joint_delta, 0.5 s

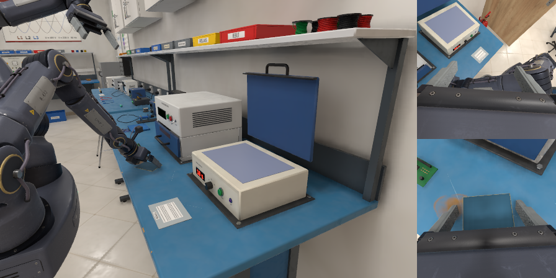R joints -70 82 -24 83 57 -5 150, 443 288 818, 55 39 -74, 59 -81 1, 110. L joints -23 -18 -16 89 17 88 138, 325 202 1314, 28 -68 -68, -79 -57 24, 110. Torso joints 525. Camera 255 -719 1254, 41 85 -32, 89 -45 -3

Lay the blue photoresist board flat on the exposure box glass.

R506505508496496492498493 L500500499499501501499500
